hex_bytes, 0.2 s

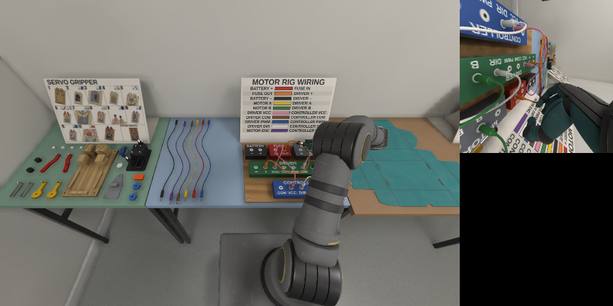R 327 568 499, -10 71 70, -99 0 -15, 12, tips 14 22 91, 14 57 92, 5 36 62. Base. Head 0 52. Camera 703, 0 79 62, 100 0 0

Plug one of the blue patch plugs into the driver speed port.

82CAB27688149C783BD88800800800800800800800800800800800800800800
